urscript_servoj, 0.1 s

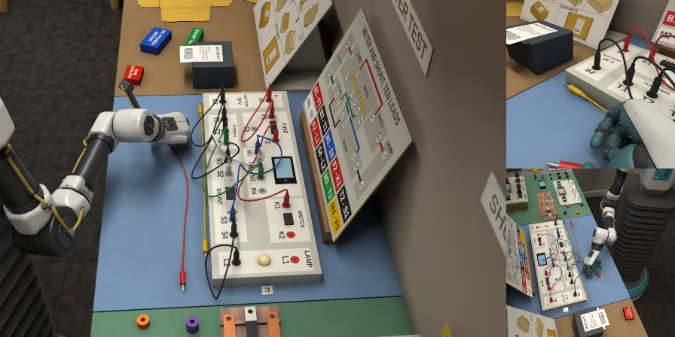R joints -2 13 99 -3 -50 65, 495 -316 18, 41 34 -85, 67 -74 3, 8, tips 17 30 107, 18 63 108, 6 44 74, -10 40 66, -22 39 59. Torso joints 462. Base. Camera -686 -818 1131, 70 17 -69, 26 -96 3
servoj([-0.0263, 0.2202, 1.7220, -0.0456, -0.8779, 1.1315])
rq_move(233)
set_thumb([0.017, 0.030, 0.107])
set_index([0.018, 0.063, 0.108])
set_middle([0.006, 0.044, 0.074])
set_ring([-0.010, 0.040, 0.066])
set_little([-0.022, 0.039, 0.059])
set_torso([0.462])
set_base([0.000, 0.000, 0.0000])

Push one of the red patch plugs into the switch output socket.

servoj([-0.0309, 0.2576, 1.7222, 0.1266, -0.8435, 0.9633])
set_thumb([0.017, 0.031, 0.106])
set_index([0.017, 0.064, 0.108])
set_middle([0.007, 0.044, 0.074])
set_ring([-0.010, 0.040, 0.065])
set_little([-0.021, 0.039, 0.059])
set_base([0.000, 0.000, 0.0001])
